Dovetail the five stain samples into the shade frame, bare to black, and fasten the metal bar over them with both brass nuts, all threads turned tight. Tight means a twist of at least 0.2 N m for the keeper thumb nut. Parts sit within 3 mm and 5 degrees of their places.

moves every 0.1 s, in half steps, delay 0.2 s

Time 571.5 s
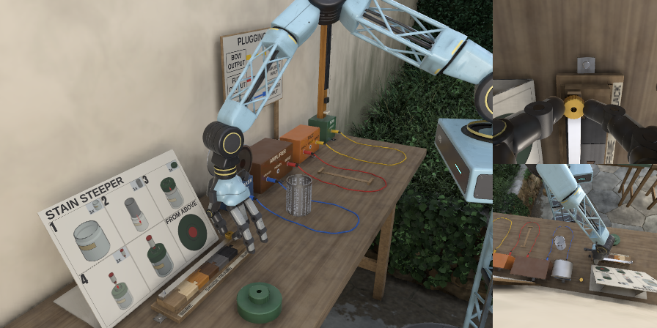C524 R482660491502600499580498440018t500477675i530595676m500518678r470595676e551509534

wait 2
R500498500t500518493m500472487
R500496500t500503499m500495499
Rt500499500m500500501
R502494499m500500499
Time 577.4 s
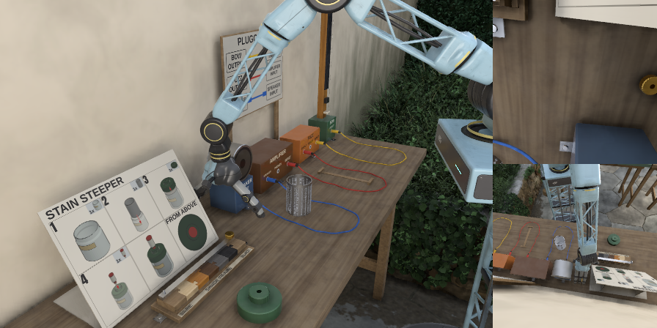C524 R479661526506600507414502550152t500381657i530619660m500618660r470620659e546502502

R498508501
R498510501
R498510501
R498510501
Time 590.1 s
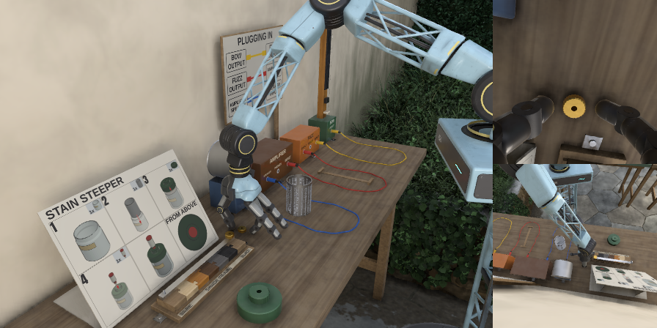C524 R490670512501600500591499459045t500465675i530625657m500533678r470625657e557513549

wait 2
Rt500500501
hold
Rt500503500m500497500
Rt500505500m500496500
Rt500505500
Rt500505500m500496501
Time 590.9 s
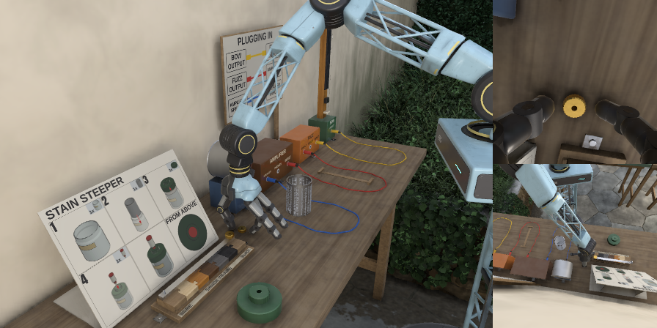C524 R490669512501600500591499459043t500465676i530625657m500532678r470625657e557513549

Rt500505500m500496501
Rt500505500m500495500
Rt500505500m500494500
Rt500505500m500494500
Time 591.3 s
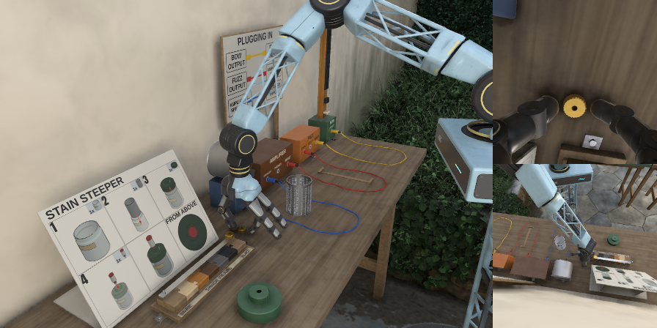C524 R490669512501600500591499459034t500470676i530625657m500528679r470625657e557513549

Rt500505500m500494500
Rt500505500m500494500
Rt500506500m500499500
Rt500504499i500499501m500494498r500499501
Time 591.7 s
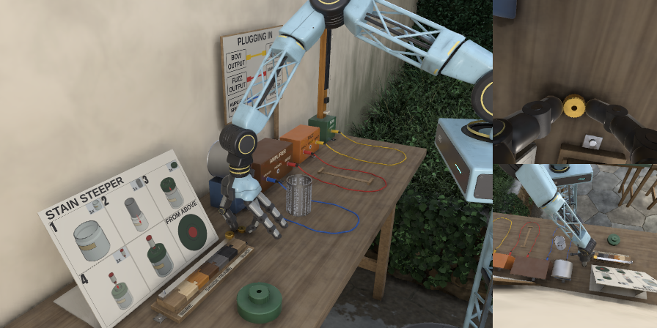C524 R490669512501600500591499459023t500475676i530625657m500521679r470625657e557513549

Rt500507497i500493506m500488495r500494505
Rt500509496m500483493r500493506
R502490499500498500500i500492506r500492506
R499470496500496503500t500510497i500492506r500492506
R488442486502490512500i500492506m500485495r500492506
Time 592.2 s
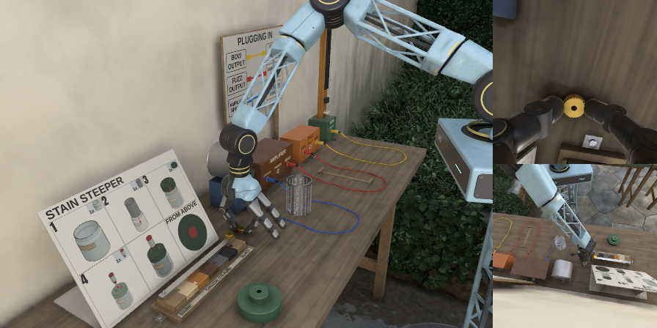C524 R490669512501600500591499459020t500476676i530620661m500520678r470620661e557513549

R478416471505482527500i500492505r500492505
R470412458507476536500i500492505r500492505
R466430453507476536500i500492505r500492505
R463448453507476533500i500492505r500492505e511432413
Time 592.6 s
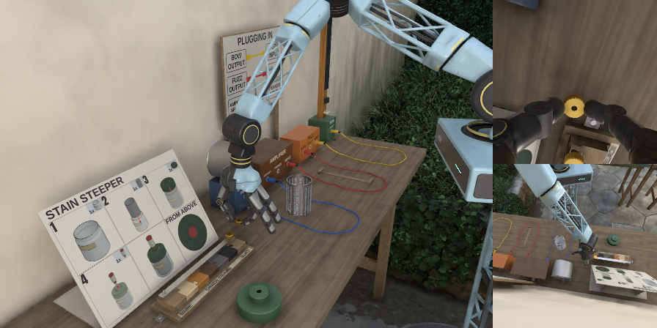C524 R488658509491600501594509467020t500477676i530610668m500520678r470610668e561502545

R456454441509472529500i500492504m500484494r500492504e500450416
R446456420511464522500e492474431
R437468406513460513500i500495502
R435486403514458504500i500496502r500496501
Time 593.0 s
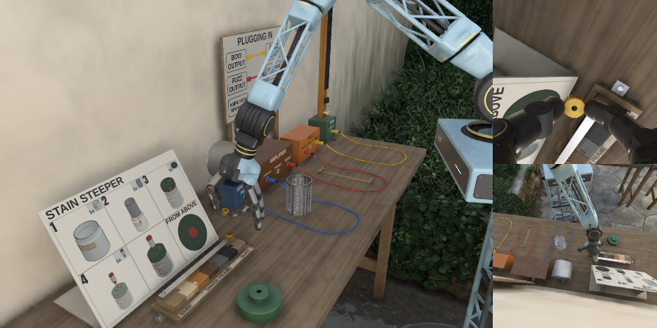C524 R479645499466594503593534486020t500477676i530600674m500520678r470600674e563487528

R442498408512464498500e458550496
R453508422509470489500e455572524
R461510434507476484500e454578523
R462514436506476476500
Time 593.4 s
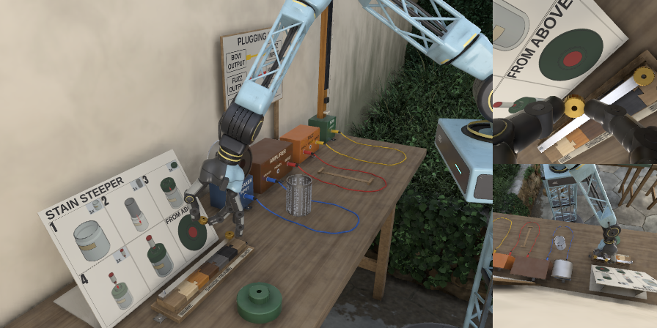C524 R466641479462592501591537517020t500477676i530595676m500520678r470595676e557492522

R463516427504478471500
R463522424505478465500
R462526420503482466500
R460530408501486470500
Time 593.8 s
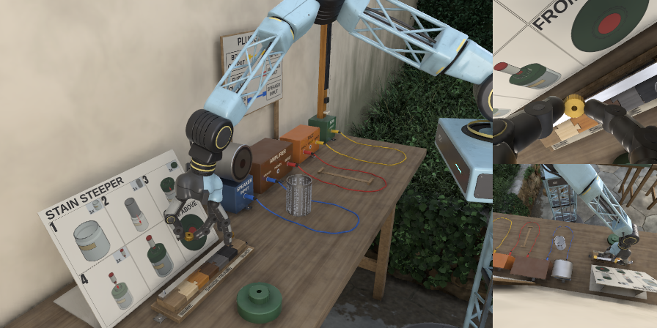C524 R457644464479598500592520535020t500477676i530594677m500520678r470594676e546510524

R463532409500492482500
R469532419
R476526440
R483520457
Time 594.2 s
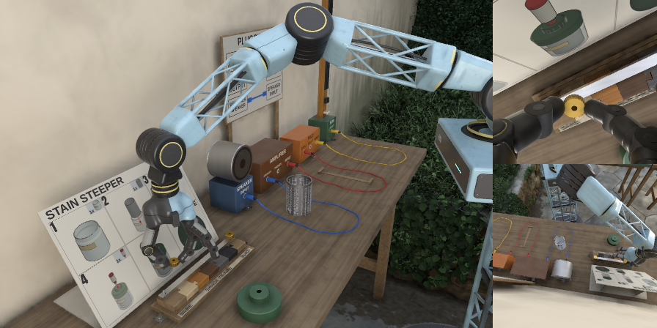C524 R449651446501600500589499545020t500477676i530594677m500520678r470594676e534532508

R489514475
R497506490
hold
hold
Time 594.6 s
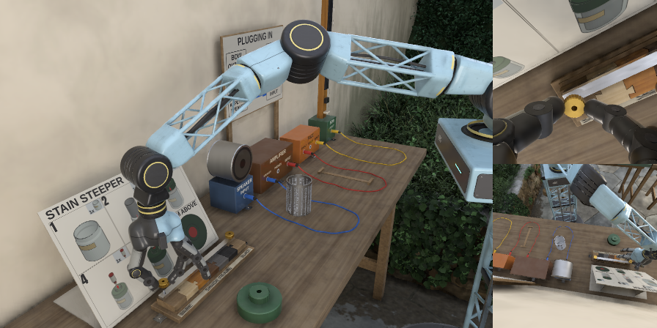C524 R445656436501600500589499545020t500477676i530594677m500520678r470594676e531539498

R500500500500500500500
hold
hold
R501500502
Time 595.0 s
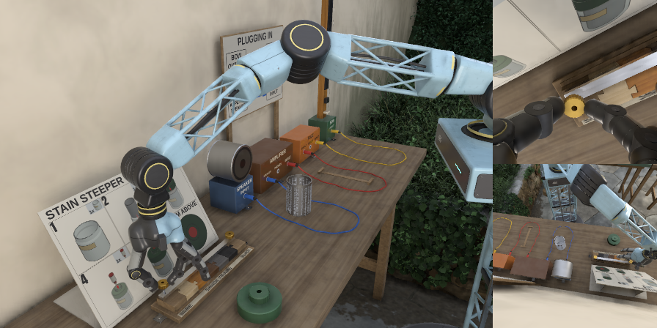C524 R445656436500600500589500545020t500477676i530594677m500520678r470594676e531539498

R501504502e498508504
R500506500
R500506500
R500506500
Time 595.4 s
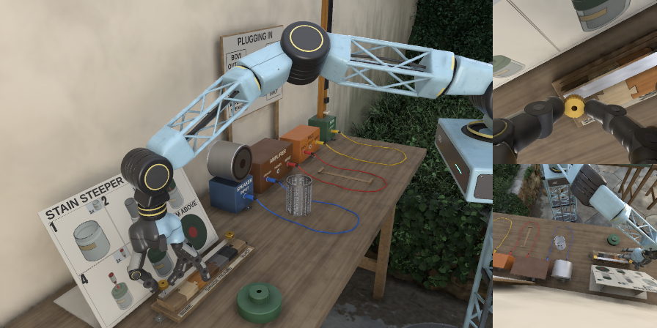C524 R445656436500600500589499545020t500477676i530594677m500520678r470594676e531540498

R501506502
R501506502
R500504500
R502504499
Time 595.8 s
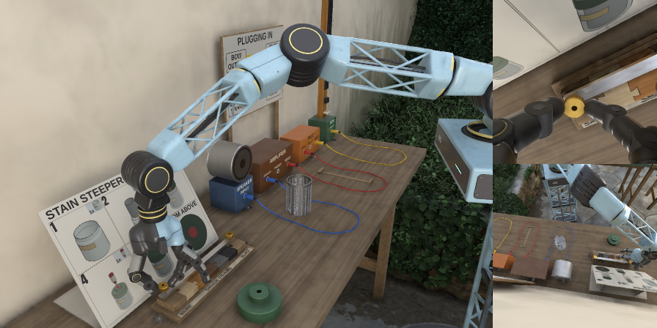C524 R445658436500600500589500545020t500477676i530594677m500520678r470594676e530541498

R500506500
R501506502
R500504500
hold
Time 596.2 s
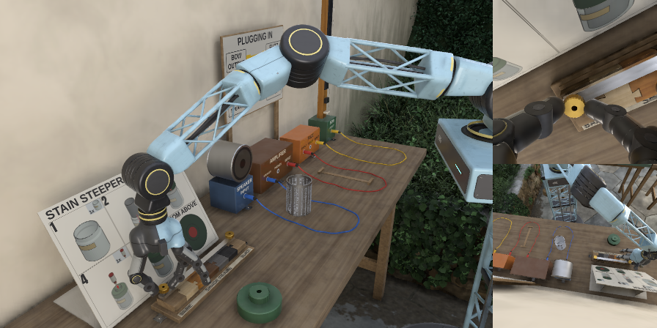C524 R445659436500600500589500545020t500477676i530594677m500520678r470594676e530542498

R501504502
hold
R500500500
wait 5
R501500502500504500500
R501500502500526500500
R500500500500554500500
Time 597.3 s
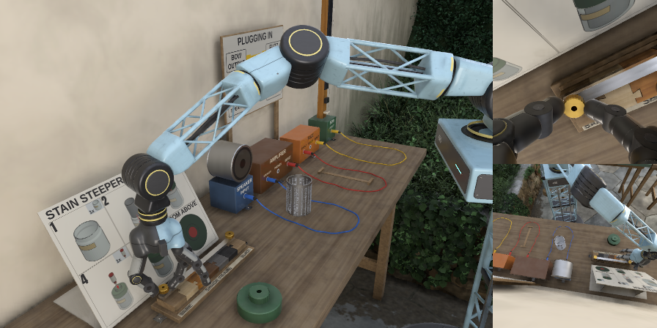C524 R445659435500600500590500544020t500477676i530594677m500520678r470594676e530542498

R502500499500574500500
R502500499500584500500e504470468
R501500502499588498500
R500500500499588498500
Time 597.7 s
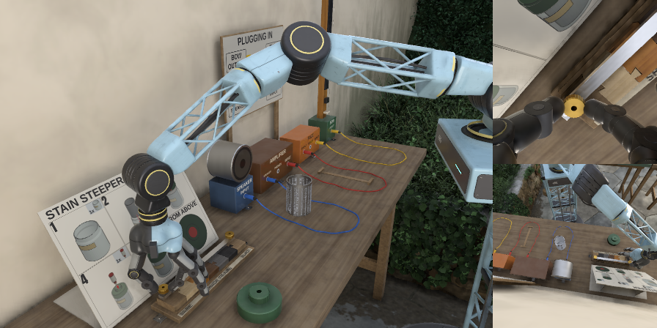C524 R445659435500600500600500504020t500476676i530594677m500519678r470594676e530540496

R501500502500588500500
R501500502500588500500
R502500499500588500500
R500502500499588498500t500510496m500486495
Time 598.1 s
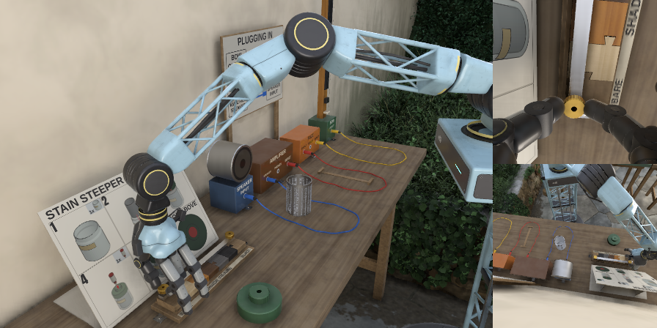C524 R445659435500600499581500442020t500476676i530594677m500519678r470594676e531534490

R501500502499590498500
R503500500500592500500
R503500500500592500500
R502500499499590498500
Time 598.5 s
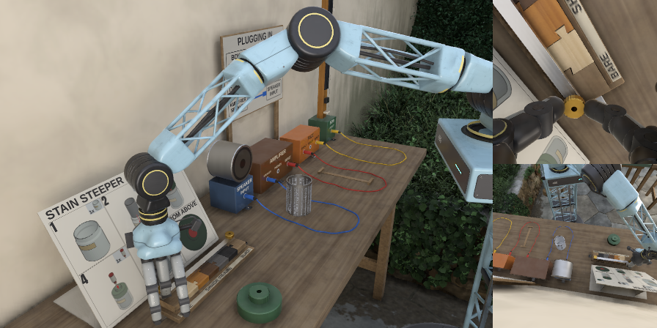C524 R445659435500600499527499404020t500477676i530594677m500520678r470594676e532531485

R500502500499590498500
R502500499502588499500
R503500500502584499500
R502500499500570500500
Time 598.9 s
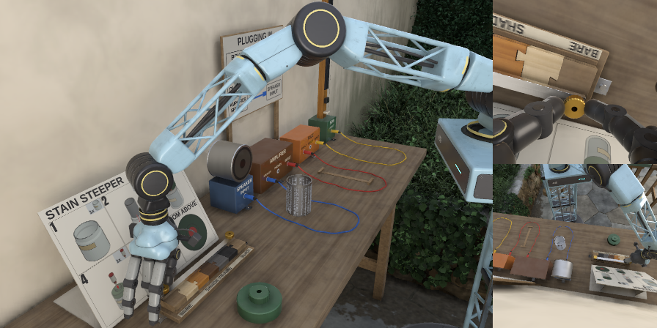C524 R445659436499600499461499408020t500477675i530594677m500520678r470594676e534528479

R502500499500552500500
R502500499500530500500
R502500499500512500500
hold
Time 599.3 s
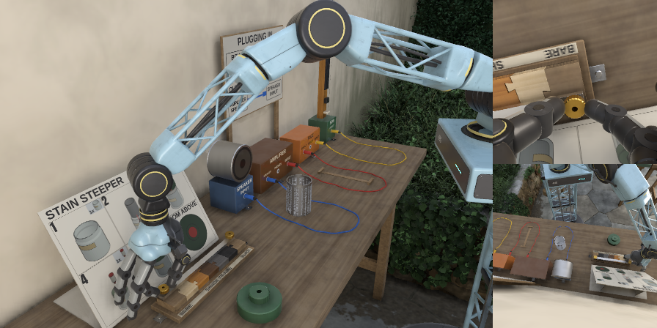C524 R445659436499600500423499436020t500477675i530594677m500520678r470594676e535526473

hold
R502500499500492500500t500506498m500490497
R502500499500484500500t500501500m500498500
R500500500500462500500t500499500m500501500
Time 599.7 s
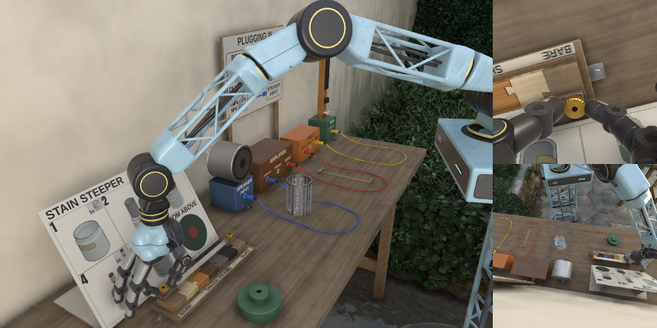C524 R445659436499600500422499438020t500477675i530594677m500520678r470594676e535525472

R500500500500438500500
R500502500500420500500t500499500
R500500500500412500500m500501500
R498500501500410500500t500496500i500504498m500504500r500504498e491518536
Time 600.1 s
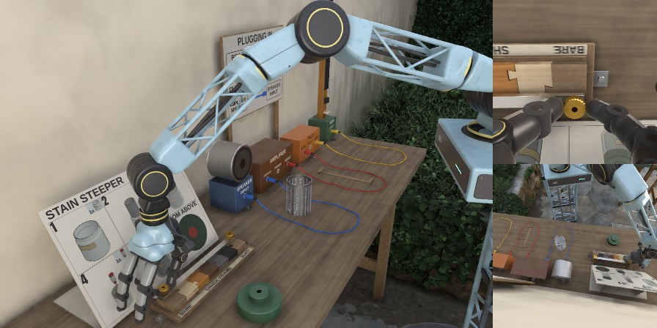C524 R445659435499600499447499415024t500475676i530594677m500522678r470594676e534526475

R498500501500408500500t500494500i500515492m500505500r500514493
R498500501500408500500t500494500i500517491r500517491
R500500500500410500500t500498500i500516490r500520488
R501500502501412502500i500515489
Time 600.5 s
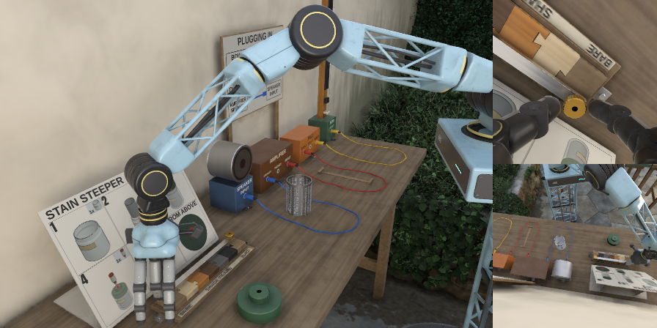C524 R445659436500600499512499401031t500471676i530603672m500526678r470603672e533529482

R501500502501412502500t500501500i500513490r500511492
R501500502500412500500r500507494
R500502500500412500500i500504496r500505496
R498502501500412500500
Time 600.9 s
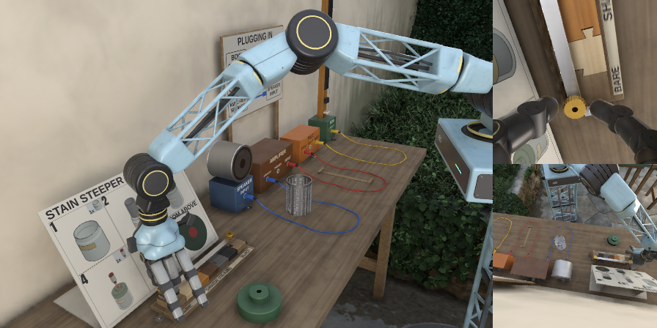C524 R445659436500600500571500429034t500470676i530622659m500527678r470621660e532533487

R500500500500412500500i500501499r500501499e496520524
R500500500500412500500e496526529
R501502502500410500500r500501499e493546548
R501500502500408500500e492568562
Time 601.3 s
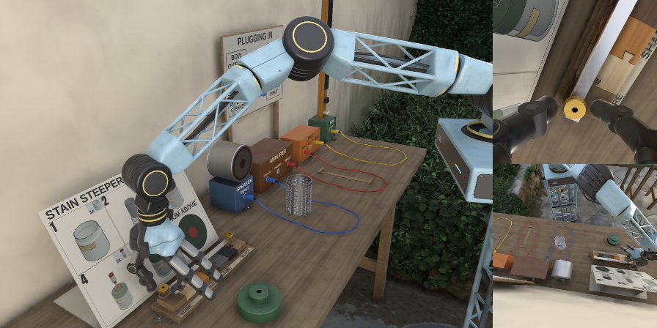C524 R445660436501600500599499488034t500470676i530625657m500527678r470623658e531537492

R500502503500428500500e494562549
R498500501498466501500
hold
hold
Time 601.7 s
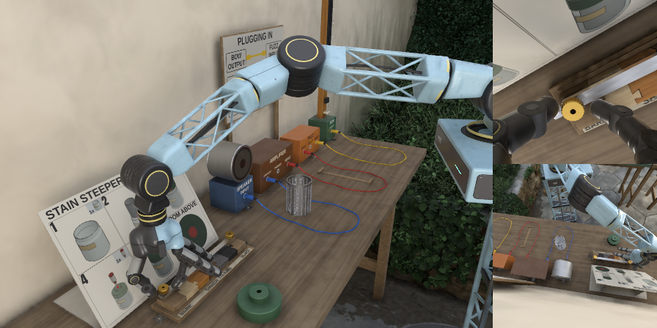C524 R445660436501600500590499544034t500470676i530625657m500527678r470623658e530548502

hold
hold
R495500509t500501500m500499500r500501499
R486498517r500502498
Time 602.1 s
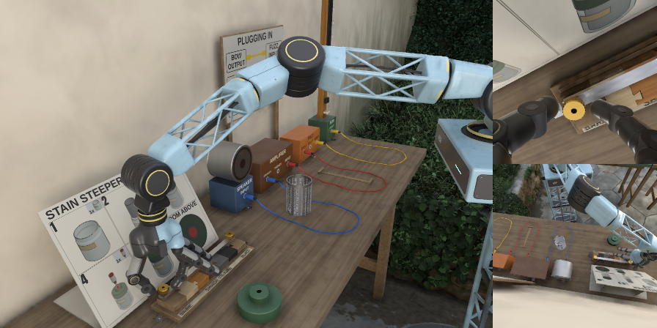C524 R445660436501600500590499545034t500470676i530625657m500527678r470624658e530549503

R471498512
R462500498t500501500e491534471
R480502488
R505500491501500502500
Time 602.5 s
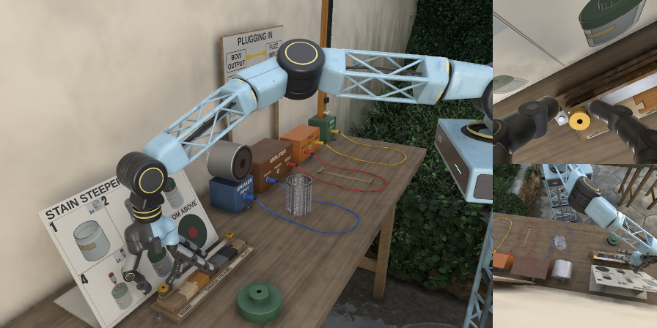C524 R441659438501600500590499545032t500471676i530625657m500526678r470623658e529550502

R520498483m500496499
R521500475
R516500469m500496498
R510498468m500493498
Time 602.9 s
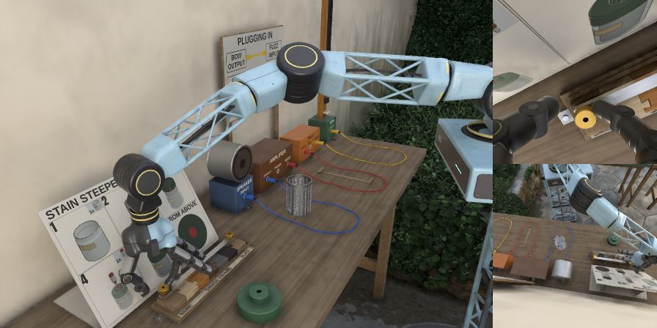C524 R441660436501600501590499545035t500471676i530625657m500530679r470623659e529552500

R503498469m500490498
R499498474m500489497
R515500490m500489497
R538498508m500490498
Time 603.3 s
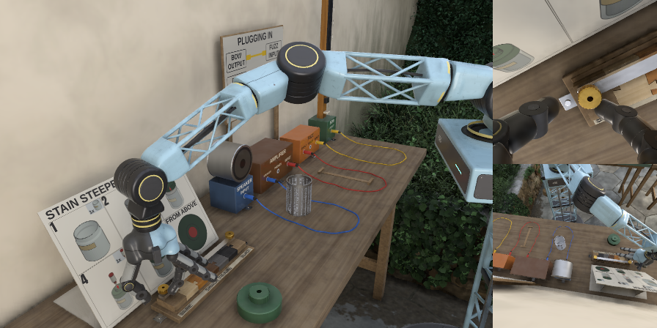C524 R443660430501600500589499545036t500472676i530625657m500531679r470623659e529551497

R548498523m500498500
R543498529m500504501
R516500523
R492498515m500504501e498514510
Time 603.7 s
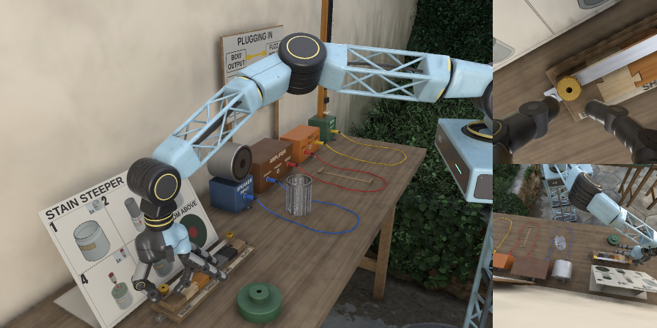C524 R450660432500600501590500545026t500472676i530625657m500521677r470623659e530547502

R478500521e498520507
R476502528t500503499e499512506
R481500537t500504499
R491500539t500507498
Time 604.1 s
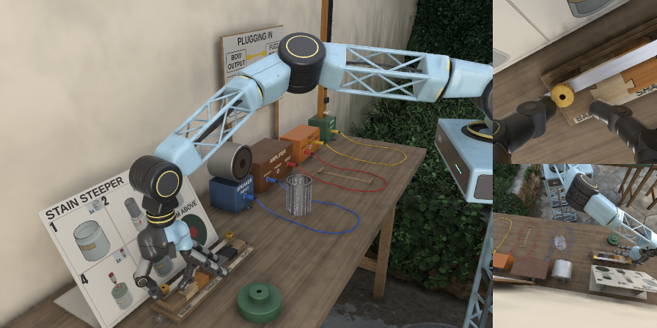C524 R449659434500600500589500545035t500468677i530625657m500526678r470623659e530547505

R500500537t500509498
R503500526
R485500507t500509498
R463500490
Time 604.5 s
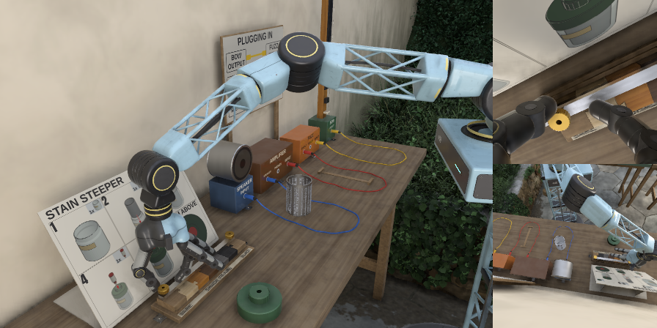C524 R447660442500600500590500545034t500469676i530625657m500526678r470623659e531547508

R454500476t500501500
R462500470t500497501
R488500476
R510500484t500497501
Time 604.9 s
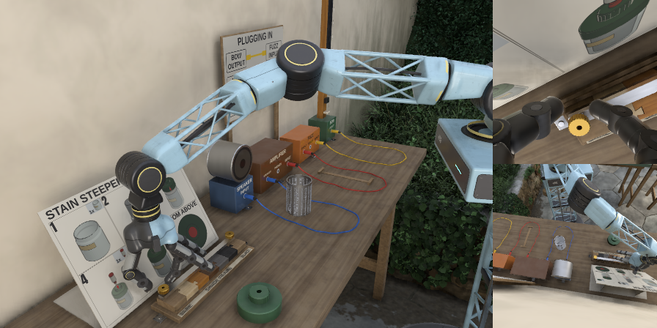C524 R440660439501600500590499545027t500475675i530625657m500526678r470623659e529551503

R521500485
R522500476
R517500467e498500491
R510498465m500495499e497504484
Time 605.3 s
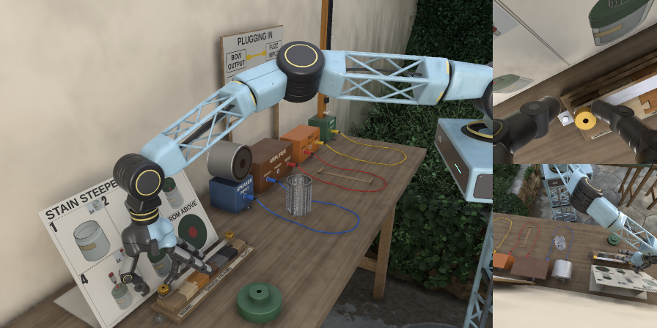C524 R440660437501600501590499545032t500472676i530625657m500528678r470623659e529551500

R501500470m500492499e497508481
R499498477m500490498
R516498492m500489498
R538498505m500490498
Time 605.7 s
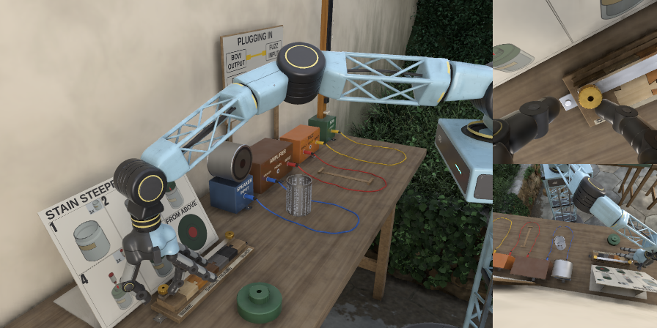C524 R443660430501600501589499545036t500472676i530625657m500532679r470623659e529552497

R548498523m500497499
R543498529m500502500
R516500523m500504501
R490500516
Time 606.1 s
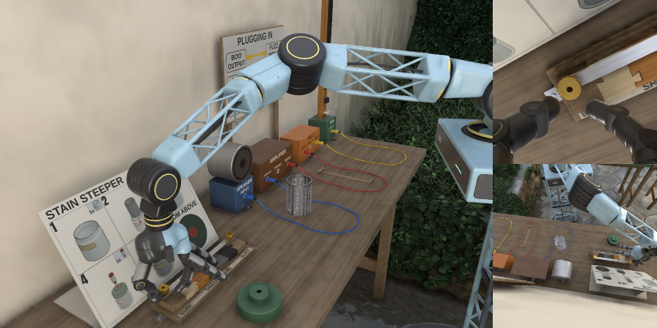C524 R450659432500600501590500544027t500472676i530625657m500522677r470623659e530547502

R478502521
R477502529t500503499
R482500538
R489502540t500507498
